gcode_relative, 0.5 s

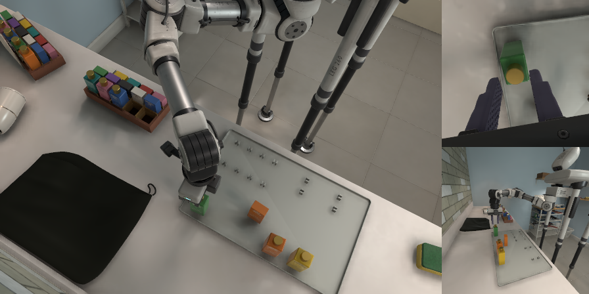R 741 144 130, 0 -1 -100, -94 -33 1, 33. Base. Camera 940 339 901, -37 -28 -89, -67 74 5

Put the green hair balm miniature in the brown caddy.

G91 G1 X0.3 Y0.5 Z-16.9 A0.0 B0.0 C-1.0 S32.8
